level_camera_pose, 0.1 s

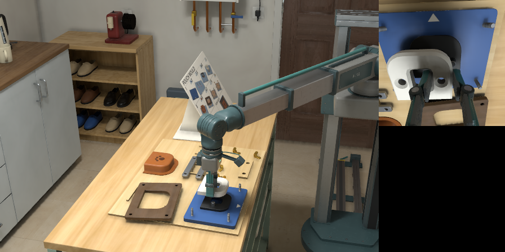R 55 914 1419, 0 100 0, -28 0 -96, 33. Base. Camera 996, -1 43 90, 100 2 0
R514728605500600500472500404033 B500500500

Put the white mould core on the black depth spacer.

R516731599500600500473500404000
